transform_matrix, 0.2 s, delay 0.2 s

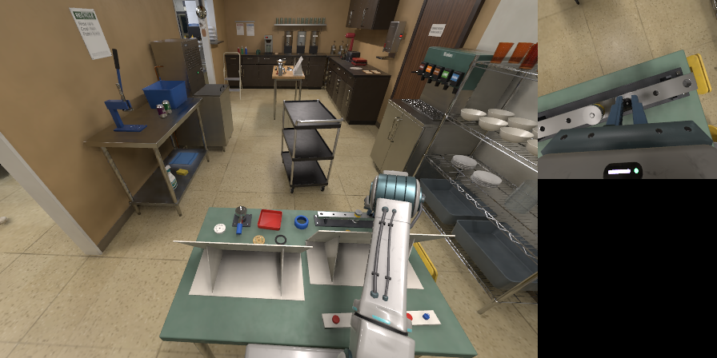R 719 -297 68, 34 -7 -94, -22 -98 -1, 15. Base. Camera 11 155 795, 79 4 -61, 5 -100 0
matrix: 0.913 -0.218 0.345 0.719 -0.207 -0.976 -0.071 -0.297 0.352 -0.007 -0.936 0.068; gripper: 0.015
base: 0.000 0.000 0.000

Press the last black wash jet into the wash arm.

matrix: 0.914 -0.218 0.342 0.719 -0.207 -0.976 -0.069 -0.297 0.349 -0.008 -0.937 0.073; gripper: 0.027
